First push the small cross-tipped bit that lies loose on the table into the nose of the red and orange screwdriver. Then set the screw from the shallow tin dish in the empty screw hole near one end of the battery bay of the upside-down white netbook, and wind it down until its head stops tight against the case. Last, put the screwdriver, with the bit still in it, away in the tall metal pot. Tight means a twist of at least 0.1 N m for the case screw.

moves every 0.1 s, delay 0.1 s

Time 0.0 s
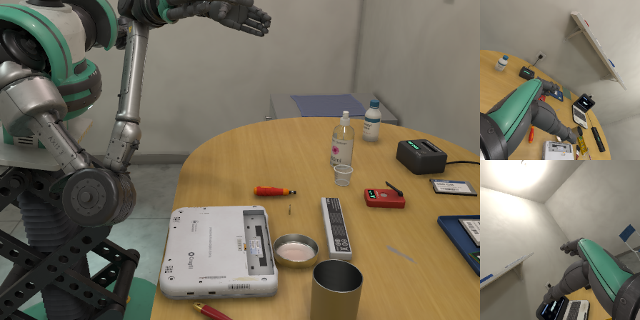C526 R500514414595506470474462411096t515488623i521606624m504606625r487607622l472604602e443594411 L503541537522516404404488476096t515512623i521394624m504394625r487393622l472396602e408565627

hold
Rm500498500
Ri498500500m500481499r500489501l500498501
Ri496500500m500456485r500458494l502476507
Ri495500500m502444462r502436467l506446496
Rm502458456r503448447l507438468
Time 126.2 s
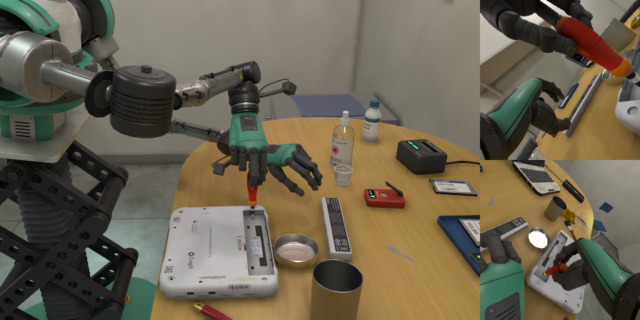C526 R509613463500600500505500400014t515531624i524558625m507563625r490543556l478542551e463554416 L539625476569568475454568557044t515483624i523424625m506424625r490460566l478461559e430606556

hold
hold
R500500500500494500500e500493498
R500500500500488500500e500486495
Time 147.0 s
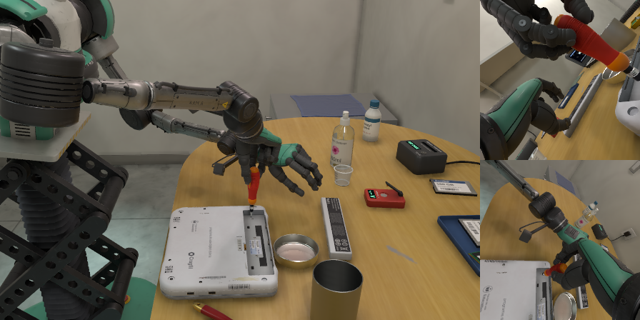C526 R508611462499600499547501588013t517532624i524558625m507562624r490543556l478542551e440538386 L539625476569568475454567557044t515483624i523424625m506424625r490460566l478461559e430606555

R500499500501451500500e526511521
R500499500501447500500
R500499500501446500500e533507534
R500500500501446501500
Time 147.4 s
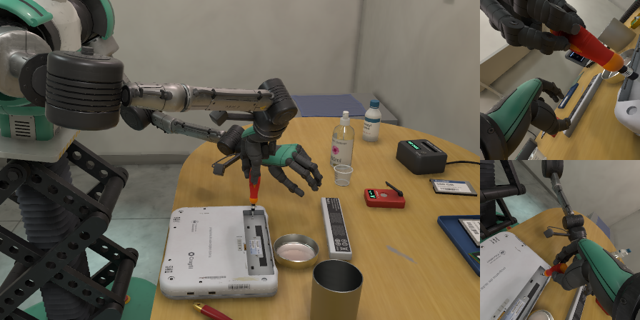C526 R508610462500600500471500596013t516531624i524558625m507563625r490543556l478542551e449543394 L539625476569568475453567557044t515483624i523424625m506424625r490460566l478461559e430606556

R501500500500446501500e531503544
R501500500500446500500
R501500499500447500500e522499542
R500501499499447500500
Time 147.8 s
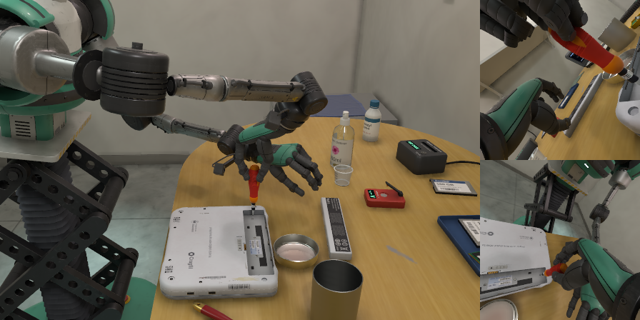C526 R509611462499600501412499547013t515531624i524558625m507563625r490543556l478542551e462545411 L539625476569568475454567557044t515483624i523424625m506424625r490460566l478461559e430606556

R500500499499448499500e513495532
R500500499499464500500
R501499499499484500500
Rt501525490i498494497m499484492
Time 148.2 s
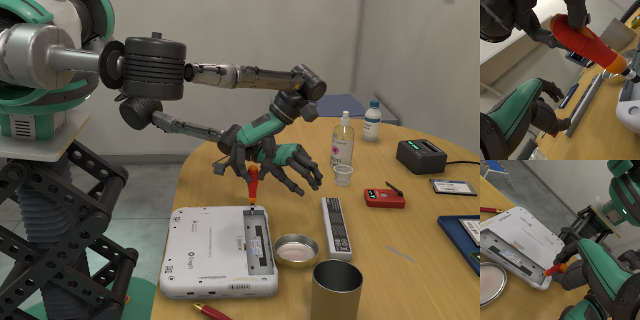C526 R508611462499600501401499488013t515531624i524558625m507563625r490543556l478542551e467543424 L539625477569568475454568557044t515483624i523424625m506424625r490460566l478461559e430606555

R500500499499500499500t500518494i499497498m499487494
hold
Ri499496499
Rm499486494
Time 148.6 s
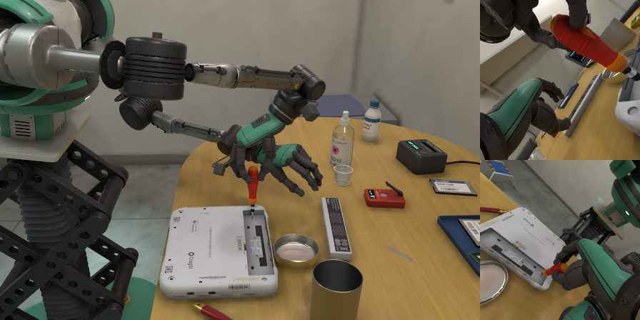C526 R508611462499600500401499487014t515531624i524558624m507563625r490543556l478542551e467543424 L539625476569568475454567557044t515483624i523424625m506424625r490460566l478461559e430606555

R500501502
R500502504
R500502504
hold
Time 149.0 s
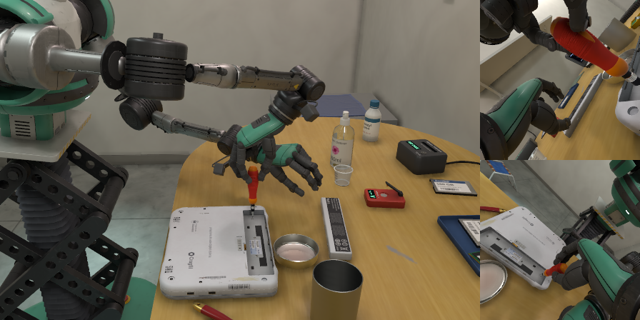C526 R508611462499600500401499487014t515531624i524558625m507563625r490543556l478542551e468544425 L539625476569568475454567557044t515483624i523424625m506424625r490460566l478461559e430606556

hold
hold
R499500499
hold
R499501500
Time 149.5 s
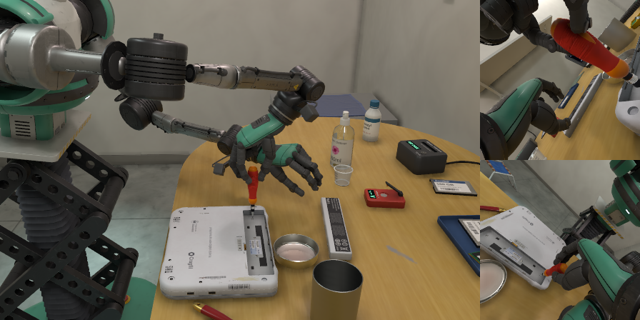C526 R508612463499600500401499487014t515531624i524558625m507563625r490543556l478542551e468544425 L539625476569568475454567557044t515483624i523424625m506424625r490460566l478461559e430606556

hold
R500501500
R500501500
hold
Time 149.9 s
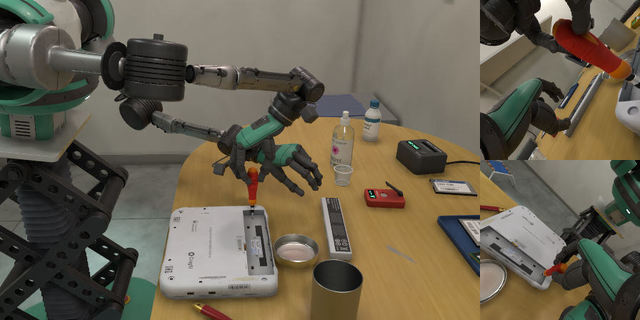C526 R508612463499600500401499487014t515531624i524558625m507563625r490543556l478542551e468544425 L539625476569568475454567557044t515483624i523424625m506424625r490460566l478461559e430606556

hold
R500500500
R500501500
R500501500500503500500
R499501500500521500500t500520493i499495498
R499502500500541500500t501524491i498493497m499484492
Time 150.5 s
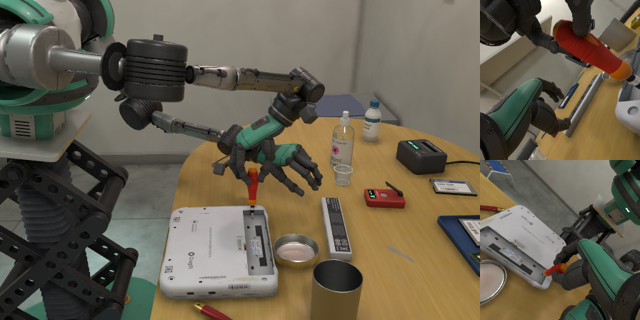C526 R508613463500600500401499489014t515531624i524558625m507563625r490543556l478542551e468545425 L539625476569568475454568557044t515483624i523424625m506424625r490460566l478461559e430606556

R499502499499551500500t502526490i498492497m499482492
R499502500499553500500t504526490i498493498
R499502500500553500500i499494498
R498502499500553500500t506526490m498481491
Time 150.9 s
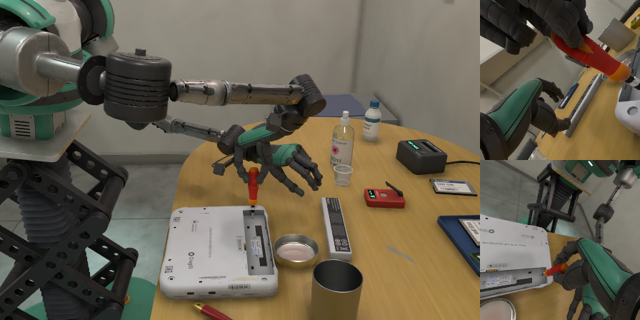C526 R508613463500600499415500552013t512532624i523557624m507564625r490543556l478542551e463547413 L539625476569568475454568557044t515483624i523424625m506424625r490460566l478461559e430606556

R499502499500554500500
R499503499500554500500
R499503498500553500500
R499503498499553500500t507527490
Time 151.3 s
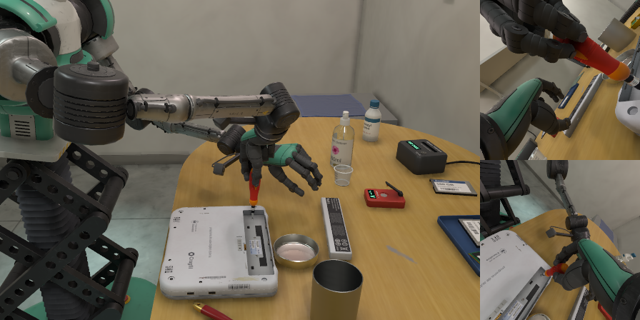C526 R508613463499600499485501599013t512531624i524557624m508564625r490543556l478542551e450548396 L539625476569568475454568557044t515483624i523424625m506424625r490460566l478461559e430606556

R499503498499554500500
R500503498499554499500
R500503498499551498500t507527489
R499503498499551498500
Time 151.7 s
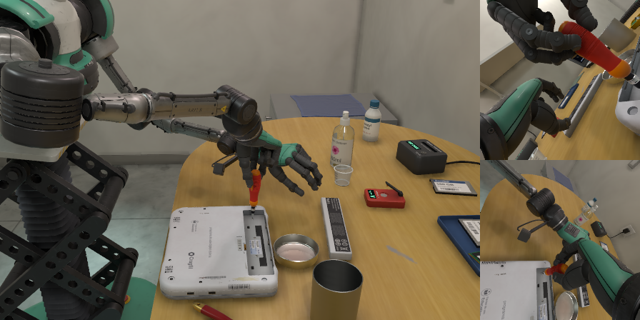C526 R509612462500600498558502581014t513531624i524556624m508563624r490543556l478542551e439545386 L539625476569568475454568557044t515483624i523424625m506424625r490460566l478461559e430606556

R500503499500555500500
R501502500501557500500
R501502500500555499500
R501502499499554499500
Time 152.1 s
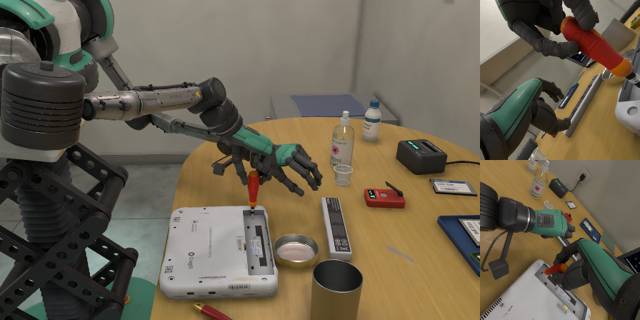C526 R508612462499600500598501518013t515531624i524557624m508563624r490543556l478542551e439545386 L539625476569568475454568557044t515483624i523424625m506424625r490460566l478461559e430606556

R500502499499554500500
R500502500498554500500t507527489
R500502500498553500500
R501502501498553500500
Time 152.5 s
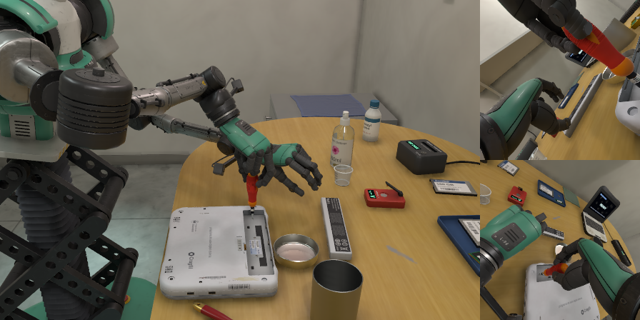C526 R509613462499600501583501444014t516532624i524558625m508563624r490543556l478542551e451550397 L539625476569568475454568557044t515483624i523424625m506424625r490460566l478461559e430606555

R501502501498553500500
R500502501499553500500
R499503500499552500500
R499502500498536500500
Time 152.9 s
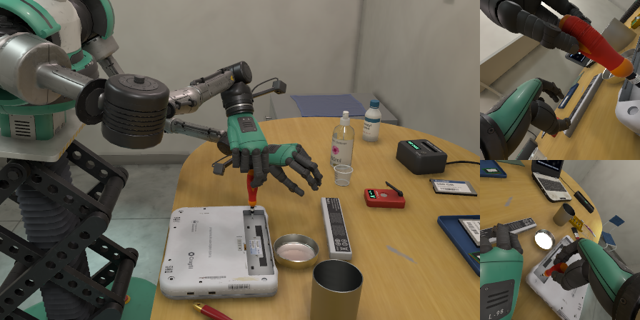C526 R509613462500600501520501402013t517532624i524558625m507563624r490543556l478542551e461557413 L539625476569568475454567557044t515483624i523424625m506424625r490460566l478461559e430606555

R500502500498516500500
R500502500500504501500t503526490i498492497
hold
R500500500500500500500
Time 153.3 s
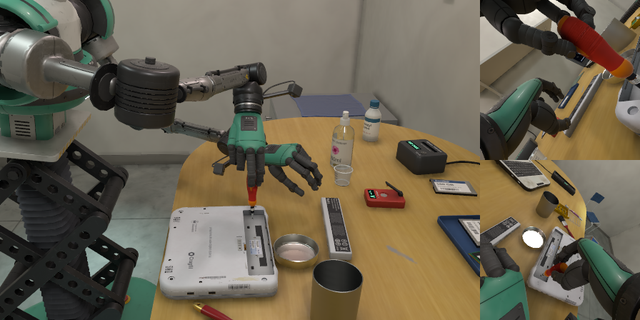C526 R509613463500600500497500400013t517532624i524558625m507563624r490543556l478542551e465552419 L539625476569568475454568557044t515483624i523424625m506424625r490460566l478461559e430606555

R500500500500494500500e500494497
R499501499500487500500e499487494
R499500499500489500500
R499498499500493500500e500487498
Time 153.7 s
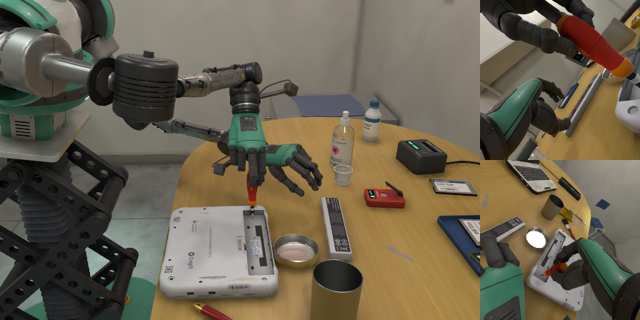C526 R509613463500600500509500400013t518532624i524558625m507563624r490543556l478542551e464549417 L539625477569568475454568557044t515483624i523424625m506424625r490460566l478461559e430606556

R500497499500481501500t502524490i498493497m498483492e498481492
R500497499500462501500t501518494i499496499m498486494
R499497499500450500500t499519493i499495498e483484468
R498497499501447500500t499522492i499493498m499486494
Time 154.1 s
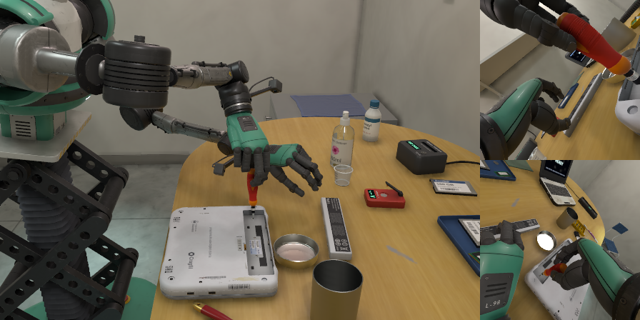C526 R509612462499600500547500412014t519532624i524559625m506562624r490543556l478542551e463543413 L539625477568568475453567557044t515483624i523424625m506424625r490460566l478461559e430606556

R498497500501447500500t499525490i498491497m500485493
R499498500501447500500t499526490m500484493
R500497501501447500500t498525490
R499498500501447501500
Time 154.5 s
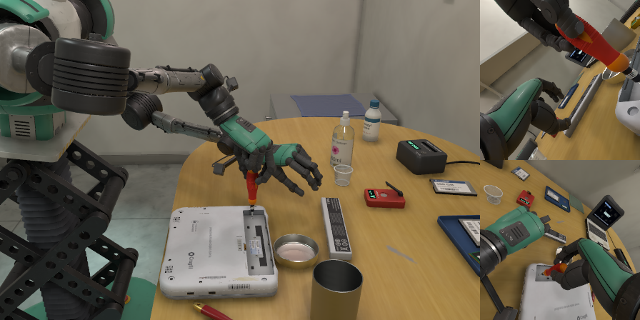C526 R509611462499600499596501471013t519533624i524559625m505562624r490543556l478542551e452539397 L539625476569568475454568557044t515483624i523424625m506424625r490460566l478461559e430606556

R499499500501449501500e470497475
R500499500502452500500
R501500500502456500500t497525490
R501500500502460501500
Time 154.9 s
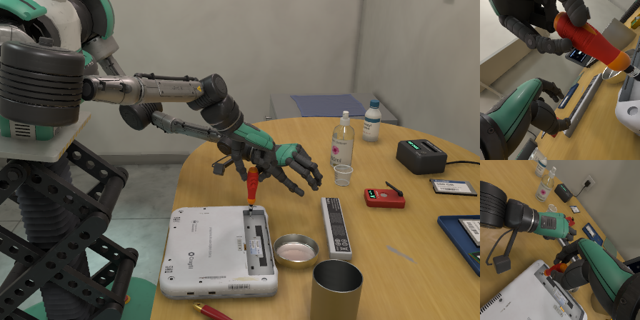C526 R508610462499600499590501543013t519533624i524559625m505562625r490543556l478542551e440538386 L539625476569568475454568557044t515483624i523424625m506424625r490460566l478461559e430606556

R501499500501463501500
R501498499501464500500t497525490m501483492
R500499500502464500500e507501505
R500500500501463500500
